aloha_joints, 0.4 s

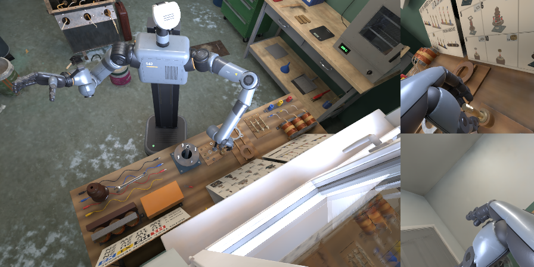R joints -7 42 23 139 -31 -55 130, 453 -461 629, 98 -8 17, -15 -89 43, 96, tips 17 -13 122, 29 106 123, 6 107 125, -18 107 121. L joints 84 77 -119 102 -115 73 -37, 440 405 90, 0 0 -100, 1 -100 0, 27, tips 17 -25 123, 25 -69 124, 6 -68 124, -13 -40 67. Torso joints 742. Base. Camera 987 66 1344, -46 13 -88, 4 99 12
[1.465, 1.339, -2.077, 1.782, -2.015, 1.275, -0.643, 0.28, 0.017, -0.025, 0.123, 0.025, -0.069, 0.124, 0.006, -0.068, 0.124, -0.013, -0.040, 0.067, -0.124, 0.738, 0.405, 2.428, -0.542, -0.968, 2.269, 1.00, 0.017, -0.013, 0.122, 0.029, 0.106, 0.123, 0.006, 0.107, 0.125, -0.018, 0.107, 0.121, 0.742, 0.000, 0.000, 0.000]

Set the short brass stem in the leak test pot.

[1.464, 1.346, -2.074, 1.778, -2.006, 1.264, -0.659, 0.24, 0.017, -0.027, 0.123, 0.025, -0.068, 0.124, 0.006, -0.067, 0.124, -0.013, -0.040, 0.067, -0.124, 0.738, 0.405, 2.428, -0.543, -0.967, 2.270, 1.00, 0.017, -0.013, 0.122, 0.029, 0.106, 0.124, 0.006, 0.107, 0.125, -0.018, 0.107, 0.121, 0.742, 0.000, 0.000, 0.000]
